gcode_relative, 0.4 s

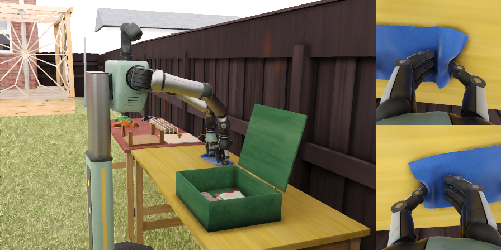R 633 -107 19, 1 3 -100, 7 100 3, 31, tips 0 -31 145, 23 20 146, 0 18 146, -23 18 147. L 641 70 19, 0 -4 -100, 6 100 -4, 31, tips 0 31 145, 23 -17 147, 0 -18 147, -23 -20 147. Base. Camera -476 -1945 634, 42 89 -18, 91 -42 1

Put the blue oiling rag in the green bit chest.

T1 G91 G1 X0.4 Y4.7 Z0.9 A1.0 B-0.6 C0.0 S17.7
T1 M100 (thumb) 0.0 1.5 1.0
T1 M100 (index) 0.0 -5.9 0.0
T1 M100 (middle) 0.0 -5.6 0.0
T1 M100 (ring) 0.0 -5.5 0.4
T2 G91 G1 X-0.4 Y-4.5 Z0.4 A-1.3 B0.3 C0.2 S16.5
T2 M100 (thumb) 0.0 -3.3 0.1
T2 M100 (index) 0.0 5.6 0.1
T2 M100 (middle) 0.0 5.9 0.4
T2 M100 (ring) 0.0 5.6 0.0
